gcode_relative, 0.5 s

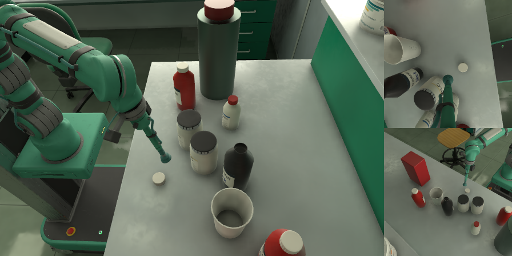R 542 -181 138, 22 0 -97, -97 7 -22, 40. Camera 668 -566 746, -7 63 -77, 100 5 -5

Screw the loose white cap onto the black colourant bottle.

G91 G1 X-38.4 Y0.8 Z-49.6 A-0.1 B11.4 C0.4 S40.0
